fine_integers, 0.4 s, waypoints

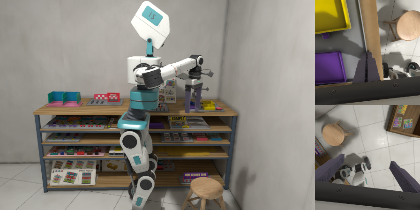R 348 -330 239, 0 0 -100, -48 -88 0, 128. L 457 422 18, 0 1 -100, 13 -99 -1, 3. Base. Camera 228 -1523 565, -6 96 -26, 100 7 2
34793,-33018,23930,-30406,7844,-40,12800,45725,42243,1796,-31272,-1999,-65,268,0,0,0

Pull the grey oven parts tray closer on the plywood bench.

34820,-33026,23938,-30402,7844,-84,12800,45653,42197,1795,-31307,-2008,92,2168,-10,1,-5
